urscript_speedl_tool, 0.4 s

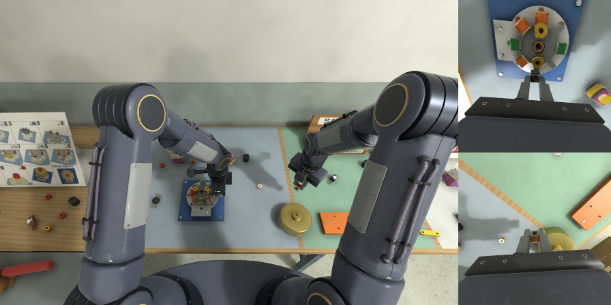R 252 691 393, 0 100 0, 70 0 -71, 18. L -36 739 389, 0 100 0, 0 0 100, 18. Base. Head 0 52. Camera 1591, 0 79 61, 100 0 0

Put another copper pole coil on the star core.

speedl(in_tool([0.000, 0.000, 0.000, 0.00, 0.00, 0.00]), a=5) # right
rq_move(232) # right
speedl(in_tool([0.014, 0.002, 0.001, 0.00, 0.00, 0.02]), a=5) # left
rq_move(232) # left
set_base([0.000, 0.000, 0.000])
set_head([0.00, 0.00])
